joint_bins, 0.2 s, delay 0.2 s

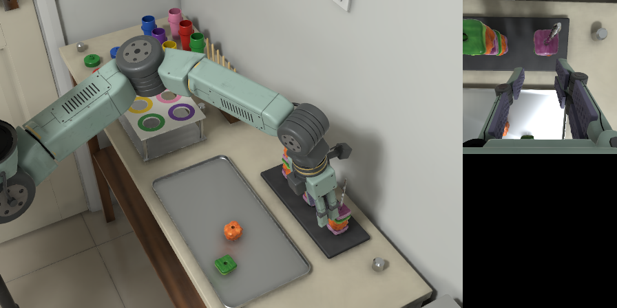R joints -28 107 90 86 87 86 -70, 825 -144 110, 24 5 -97, 20 -98 0, 44. Torso joints 606. Base. Camera 421 -857 1049, 21 68 -70, 95 -30 -1

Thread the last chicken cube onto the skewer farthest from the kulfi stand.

108 127 124 163 130 126 113 93 129 128 128 128
